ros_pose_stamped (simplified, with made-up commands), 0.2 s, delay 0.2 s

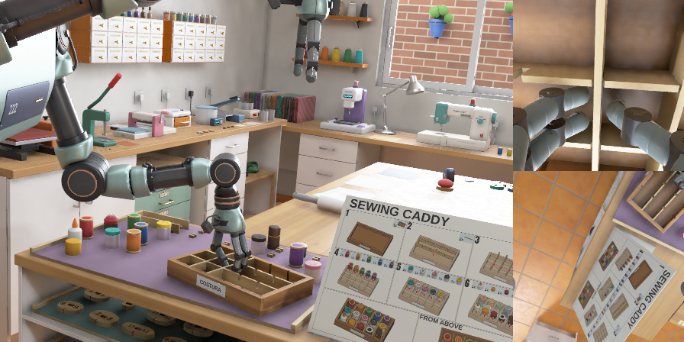R 624 3 1374, 0 0 -100, 0 100 0, 126, tips 0 -75 146, 12 74 147, -12 74 147. L 510 285 889, 11 0 -99, -73 68 -8, 12, tips 0 15 145, 12 -15 147, -12 -15 147. Base. Camera 513 -1154 1436, 3 98 -21, 100 -1 7
right_pose: {position: {x: 0.6238, y: 0.0030, z: 1.3736}, orientation: {x: 0.000, y: -1.000, z: 0.001, w: 0.001}}
right_gripper: {position: 0.1261}
right_thumb: {thumb_x: 0.0000, thumb_y: -0.0749, thumb_z: 0.1456}
right_index: {index_x: 0.0115, index_y: 0.0736, index_z: 0.1467}
right_middle: {middle_x: -0.0115, middle_y: 0.0736, middle_z: 0.1467}
left_pose: {position: {x: 0.5102, y: 0.2849, z: 0.8894}, orientation: {x: -0.399, y: 0.915, z: -0.021, w: 0.051}}
left_gripper: {position: 0.0125}
left_thumb: {thumb_x: 0.0000, thumb_y: 0.0147, thumb_z: 0.1451}
left_index: {index_x: 0.0115, index_y: -0.0150, index_z: 0.1468}
left_middle: {middle_x: -0.0115, middle_y: -0.0148, middle_z: 0.1467}
base: {forward: 0.0000, left: 0.0000, turn_left: 0.000}

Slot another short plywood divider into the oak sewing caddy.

right_pose: {position: {x: 0.6233, y: 0.0029, z: 1.3764}, orientation: {x: 0.000, y: -1.000, z: 0.001, w: 0.001}}
left_pose: {position: {x: 0.5092, y: 0.2850, z: 0.8914}, orientation: {x: -0.399, y: 0.915, z: -0.021, w: 0.051}}
left_gripper: {position: 0.0170}
left_thumb: {thumb_x: 0.0000, thumb_y: 0.0175, thumb_z: 0.1451}
left_index: {index_x: 0.0115, index_y: -0.0161, index_z: 0.1469}
left_middle: {middle_x: -0.0115, middle_y: -0.0159, middle_z: 0.1468}
base: {forward: 0.0000, left: 0.0001, turn_left: 0.000}
